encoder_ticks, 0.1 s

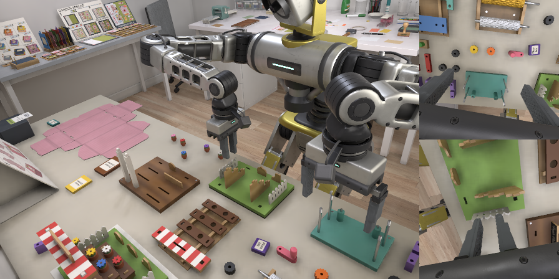R joints 101 23 -100 123 -84 80 2, 304 -35 95, 0 0 -100, 99 12 0, 22. L joints 110 73 -92 110 -79 104 -142, 380 344 197, 0 0 -100, 0 -100 0, 110. Torso joints 296. Base. Camera 769 544 617, -48 -69 -54, -77 63 -12
3199,2308,915,3447,1091,2957,2069,22,3296,2882,1000,3303,1153,3227,436,110,296,0,0,2048

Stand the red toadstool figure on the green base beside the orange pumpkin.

3197,2403,904,3433,1086,2969,1960,22,3296,2882,1000,3304,1153,3227,436,110,296,0,0,2048
